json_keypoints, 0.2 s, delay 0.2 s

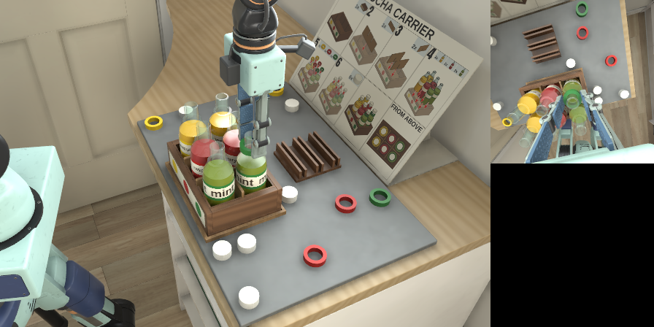R 450 102 181, 0 0 -100, 32 -95 0, 39. Base. Camera 355 -557 738, 9 73 -68, 99 -12 0
{"arm": {"points": [450.3, 102.3, 300.6, 440.5, 130.2, 180.6, 459.3, 74.1, 180.6]}, "base": [0.0, 0.0, 0.000]}

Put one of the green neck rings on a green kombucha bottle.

{"arm": {"points": [450.2, 102.2, 300.6, 438.7, 135.0, 180.6, 460.8, 69.2, 180.6]}}
